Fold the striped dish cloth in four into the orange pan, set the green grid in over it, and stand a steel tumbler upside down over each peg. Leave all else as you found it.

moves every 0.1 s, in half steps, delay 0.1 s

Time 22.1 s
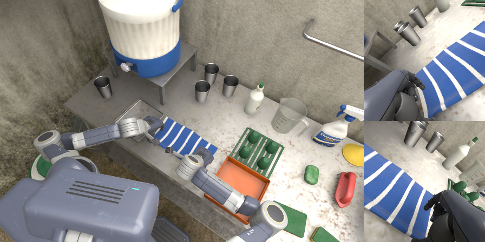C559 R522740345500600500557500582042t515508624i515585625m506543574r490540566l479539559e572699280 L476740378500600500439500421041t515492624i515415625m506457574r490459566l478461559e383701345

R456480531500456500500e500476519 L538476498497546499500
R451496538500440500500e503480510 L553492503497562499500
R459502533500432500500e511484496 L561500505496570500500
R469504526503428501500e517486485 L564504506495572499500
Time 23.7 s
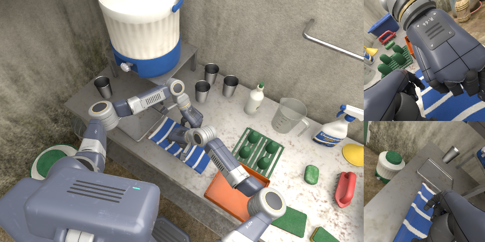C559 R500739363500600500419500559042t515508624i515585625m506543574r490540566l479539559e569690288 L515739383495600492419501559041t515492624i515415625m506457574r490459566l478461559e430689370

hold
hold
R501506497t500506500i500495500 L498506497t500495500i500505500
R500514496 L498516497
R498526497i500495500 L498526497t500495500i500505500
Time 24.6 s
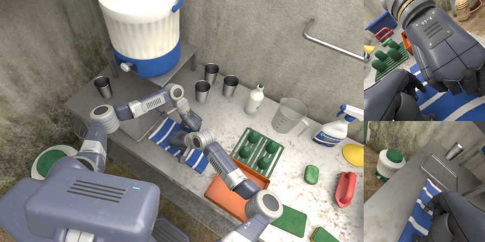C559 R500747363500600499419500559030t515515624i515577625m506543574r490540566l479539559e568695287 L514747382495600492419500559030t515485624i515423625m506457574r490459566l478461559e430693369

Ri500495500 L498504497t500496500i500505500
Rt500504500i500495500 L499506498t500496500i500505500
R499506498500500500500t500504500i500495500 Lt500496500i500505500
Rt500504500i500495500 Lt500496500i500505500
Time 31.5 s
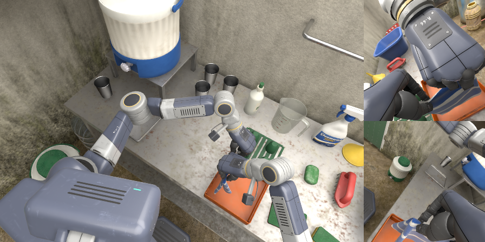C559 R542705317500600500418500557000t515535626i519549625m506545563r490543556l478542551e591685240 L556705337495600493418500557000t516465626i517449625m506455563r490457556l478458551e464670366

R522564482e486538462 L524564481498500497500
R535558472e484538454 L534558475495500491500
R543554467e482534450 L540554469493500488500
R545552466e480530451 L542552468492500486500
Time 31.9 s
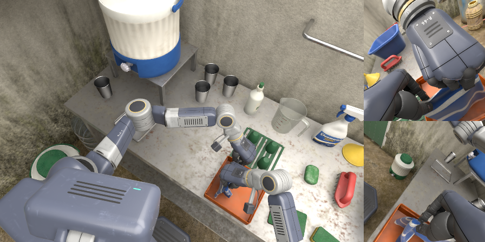C559 R548720313500600501417500556000t515535626i519549625m506545563r490543556l478542551e588694231 L562720334498600491418504557000t516465626i517449625m506455563r490457556l478458551e467679364

R543552467e479528457 L542552468492500486500
R540556469e478526462 L538554470492500486500
R538558470 L537556471493498488500
R538556473 L534556475494498490500
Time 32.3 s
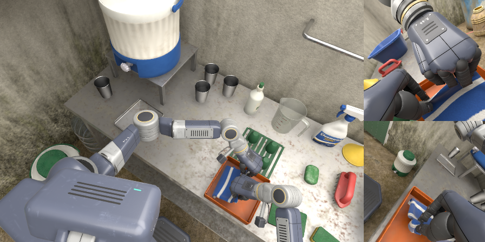C559 R558732306500600501417499556000t515535626i519549625m506545563r490543556l478542551e583701220 L572732326507598484419515556000t516465626i517449625m506455563r490457556l478458551e472688358

R532550476 L531552477494500490500
R522536482 L522538482495500491500
R513522487 L512522488497500495500
R505510492 L504508495e506500494
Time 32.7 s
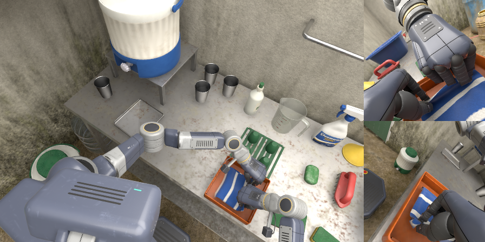C559 R565744301500600501417499556000t515535626i519549625m506545563r490543556l478542551e578706215 L579744321514597480420523555000t516465626i517449625m506455563r490457556l478458551e476697352

hold
hold
hold
L497498499
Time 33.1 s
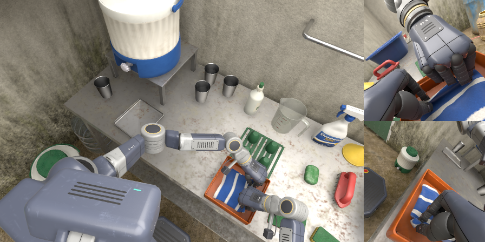C559 R566745300500600501417500556000t515535626i519549625m506545563r490543556l478542551e577706214 L580745321515597479420524555000t516465626i517449625m506455563r490457556l478458551e476697351

Rt501518494
Rt501512496i499494497m500499502r500499502l500499501 Lt500488496i501508497m500500502r500501502l500501501
R497498502t501500498i497511502m500500506r500499504l501498505 L496498500t500500498i499493500m500501507r500503504l501502505
Rt501492499i497517501m500499510r500498508l500499506 Lt499508499i498484501m500501507r500502508l500501506
Rt501489499i497519500m500499509r500499505l501498507 Lt500511499i499484499m500500506r500501505l501501507
Rt500491500i498511499m500500502 Lm500500502
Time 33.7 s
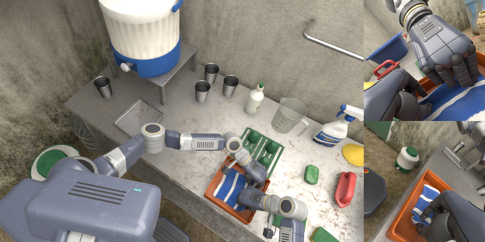C559 R566745301500600500417500556005t515532624i516561626m506544571r490541562l478540556e578706214 L580745321515597479420524555005t515468624i515439626m506456570r490460562l478460556e476697351

Ri499504499m500500502r500500502 Lt500504500i500496500m500500502r500500502l501501503
Lm500500502r500500502
R497498499r500500502 Lm500500502r500500502
L496496500i500501500m500500502
R496494500t500502500r500499502 L494492501r500500501
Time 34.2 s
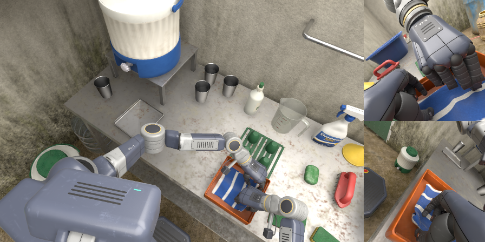C559 R566745301500600500417500556015t515526624i515568625m506543574r490541565l479539559e578706214 L580745321515597479420524555015t515474624i515432626m506456573r490460565l479461560e476697351

R494482501t501506499i501496499m500500499r500499500l500500499 L492476502
R492468502t501509498i501492498m500500497r500500497l501500497e513482506 L491458505
R492448502t500499500i500500501m500500501r500500501l500500501e518472508 L491444517501494502500
R496432500m500500501r500500502e521468508 L491438531502486503500
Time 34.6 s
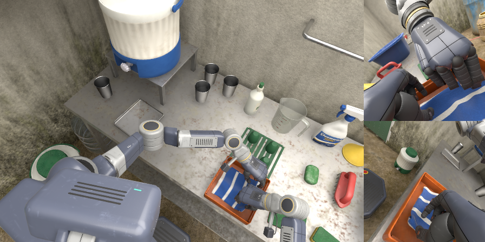C559 R566740301500600500417500556006t516532623i516563624m506543572r490541564l479539558e579704215 L579738322515597480420524554015t515474624i515432626m506456574r490460566l479461560e475695353

R506428494t499494501i499504501r500500502l500500502e520466507 L490450562504472507500
R518430487e517464501 L490468589507458512500
R525434480 L492482605509448515500
R531442477 L495490605510442517500
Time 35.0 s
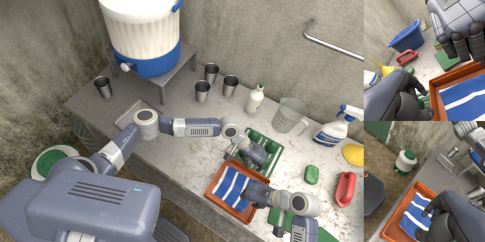C559 R568724299500600501417500556014t515526624i515567625m506543574r490540566l479539560e583697215 L577729338512598487407516533015t515474624i515432626m506456574r490460566l479461560e471686360

R525458480 L496494588510440517500e501442509
R513474487 L497494565512442516500
R503486494 L497494539509454511500
L497496518506470506500
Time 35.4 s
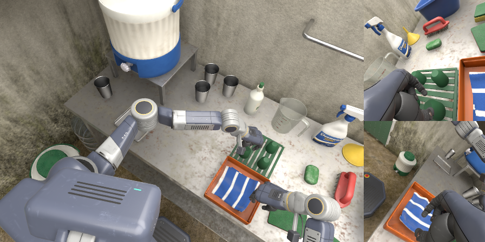C559 R573716296500600501417499556014t515526624i515567625m506543574r490540566l479539560e584692214 L577728357502600499401502487015t515474624i515432626m506456574r490460566l479461560e471672362

L497498506503486505500
L498498501501496502500
hold
hold
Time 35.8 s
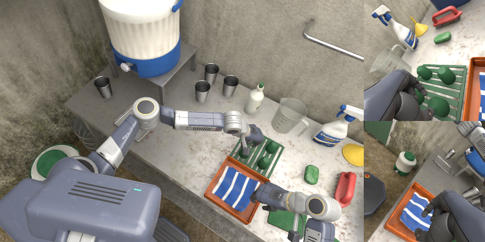C559 R573716296500600500417500556014t515526624i515567625m506543574r490540566l479539560e584692214 L577728358500600500402500481015t515474624i515432626m506456574r490460566l479461560e473671361

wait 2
L496500498
L495500496
L496498498
hold
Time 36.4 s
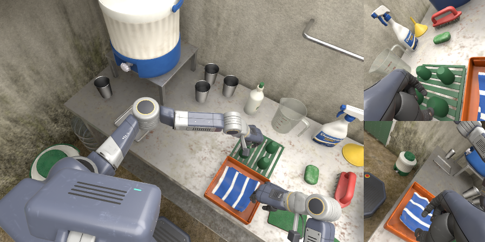C559 R573716296500600500417500556014t515526624i515567625m506543574r490540566l479539560e584692214 L576728358500600500402500481015t515474624i515432626m506456574r490460566l479461560e472671361

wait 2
Lt500501500i500499500m500500501
Lt500509502i500489502m499501510r500500503l500500501
Lt500522502i501478502m498488533r499499525l501503512
Lt500532499i502472499m497458547r497474550l499491537
Lt500528497i504475497m498445539r497445550l493459546
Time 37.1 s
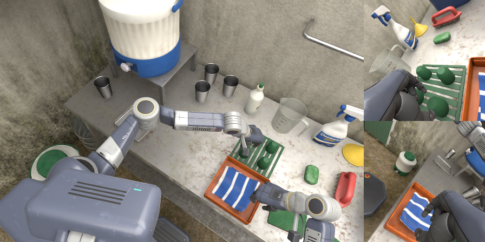C559 R573716296500600500417500556014t515526624i515567625m506543574r490540566l479539560e584692214 L577728358500600500402500481030t515483626i516420628m506457588r490461573l479462563e472671361

Lt500518497i505484497m500456517r499442528l491438529
Lm501477501r500459506l494449506
Lm500488499r501484498l499472494
Li500499500r500492499l501489495
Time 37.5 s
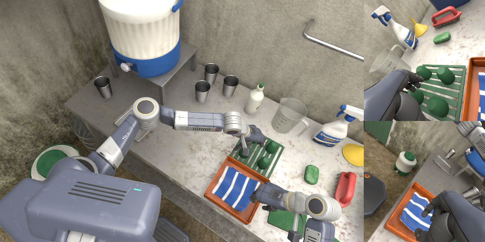C559 R573716296500600500417500556014t515526624i515567625m506543574r490540566l479539560e584692214 L577728358500600500402500481096t515512623i521395625m504401626r488402623l471407607e472671361

Rt500499501i500502501m500500501 Lr500496499
Rt500491502i500511502m499501511r500500503l500500501
Rt500478502i500525502m498509532r499501525l501498514 Lm500499500
Rt501471500i503528500m497538547r497526550l499510538
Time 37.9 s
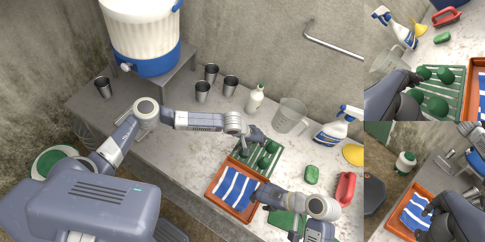C559 R573716296500600500417500556023t515521626i515574627m506543581r490540568l479538561e584692214 L577728358500600500402500481096t515512623i521394624m504394626r488393621l473398603e472671361

Rt500471497i503524497m497559537r496559550l494542546
Ri506515496m500552517r499558528l492564527
Ri504508498m501526503r500541505
Rt500497499m501510499r501515498l499524494
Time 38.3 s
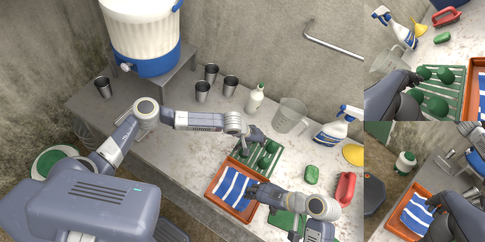C559 R573716296500600500417500556094t515491624i519602625m503597626r487590624l474577610e584692214 L577728358500600500402500481096t515512623i521394624m504394626r488393621l473398603e472671361

Rr500508499l500509495
Rr500503499l500505497
hold
hold
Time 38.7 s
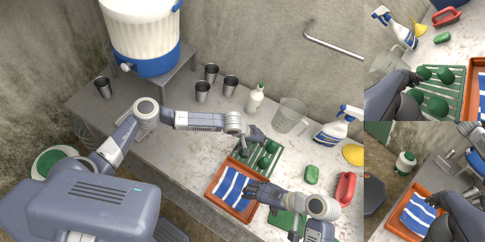C559 R573716296500600500417500556096t515488623i521605624m504606625r488606622l472603603e584692214 L577728358500600500402500481096t515512623i521394624m504394626r488393621l473398603e472671361

hold
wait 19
R505494501498506508500t500503501i500497501m500496500r500496500l500498502 L497500499t500491501i500508501m500504499r500505500l500504502
R515486502497514518500t500508502i500498500m500498500 L497502499t500484501i500516501m500512499r500513500l500510505
R529476502493524532500t500503501i500497501m500497500 L497504499t500485501m500512500r500512500l500510505
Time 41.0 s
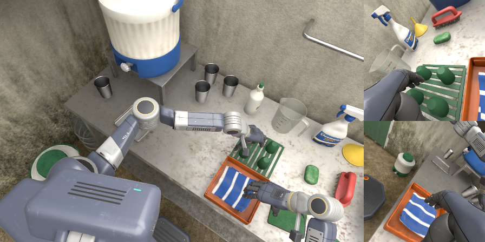C559 R574715296495600500419497559096t515489623i521604625m504605625r488604621l472604603e585692214 L577728358500600500402500481094t515507624i521400625m504396625r488397621l473401605e472671361

R540468502490534546500m500498500e505496509 L497506499t500488500i500511500m500513500r500512500l500511503
R546464503490540554500e503500510 L497508499t500487500i500512500m500513500r500512500l500511501
R548462502490540557500e502504511 L497510499t500487500i500512500m500512500r500512500l500513500
R548462502490540557500e501504509 L497510499t500488500i500512500m500512500r500512500l500512500
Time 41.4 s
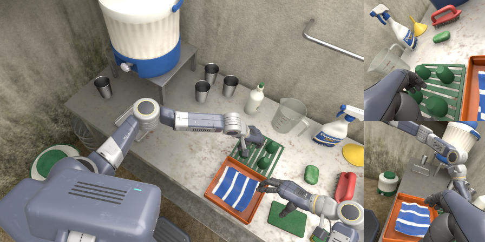C559 R583708297459591499443476579096t515491624i521602625m504602625r488603621l472600604e585692215 L577730358500600500402500481058t515489624i521417625m504414625r488414621l473417609e473672361

R548464502490542557500e499508505 L497510499t500490500i500512500m500512500r500512500l500511500
R547466500488542558500e496512500 L499510498t500491500i500507500m500512500r500512500l500505500
R544466500488542558500e495512496 L498510497t500497500i500505500m500507500r500505500l500504500
R544466500490542557500 L496516498t500497500i500503500m500505500r500505500
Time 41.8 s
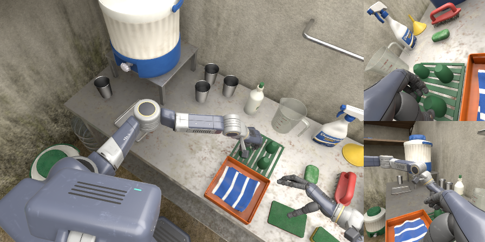C559 R593699298424565511485467593096t515491624i521602625m504602625r488603621l472600604e585694216 L577733358500600500402500481032t515477624i521430625m504429625r488429622l473428609e473673361

R543466498490542557500 L496524500t500499500i500502500m501500500
R541466499488542558500 L497532499t501491498i500505499m500502500
R539466500489542556500 L497536499t500497500i500502500m500501500r500504500l500504500e508516493
R537468499490540554500e473532479 L496538500t501491499i500503500m500502500r500505500l500505500
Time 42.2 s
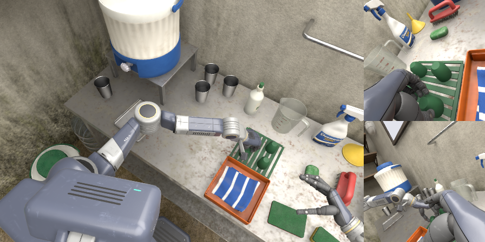C559 R603689298411524538534481592096t515491624i521602625m504602625r488603621l472600604e580699210 L577737358501600500402501481032t515478624i521433625m504430625r488433622l472431609e473675360

R535472500491536552500e474532480 L496542500
R527480503492526537500 Lt500489498i500505499m500506499
R514484501495516524500 Lt499487497
R502490499497508511500 Lt498486497m500507498
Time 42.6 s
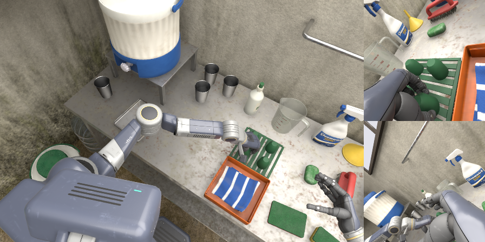C559 R610684299416502555555498584096t515491624i521602625m504602625r488603621l472600604e576703207 L577742357500600500402500481035t517480625i521433626m504428626r488435622l472435609e474677359

R497496499 Lt498485497i500505499
Lt498484497i499506498m501508498
Lt498483496i499507498r500502499
Lt498482496
Lt498481495
hold
Lt498480495i500508498m500509497
L495504503
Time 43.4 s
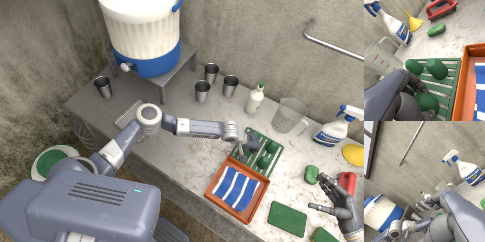C559 R610683299417500556556500583096t515491624i521602625m504602625r488603621l472600604e575704206 L577742357501600500402501481034t516479625i521433625m504427625r487435621l472435609e474677360

Lt498479495
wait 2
L495494503
L495480503m500510497
L497456502500500500500
L496438498
L492434491e500464504
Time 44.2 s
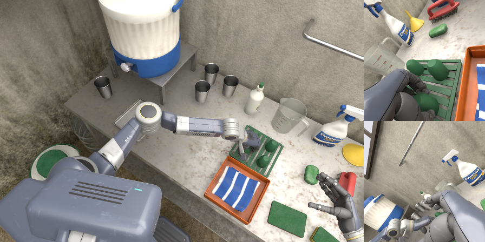C559 R610683299417500556556501583096t515491624i521602625m504602625r488603621l472600604e575704206 L577736358500600500402500481032t515478624i521434625m503427626r487434622l472435609e473674361

L487438482e492462507
L473456467500500500500t498482495i499506498m501510497r501504499e486472511
L460474449e478476513
L452488435499500503500t498482496i499505499e475478513
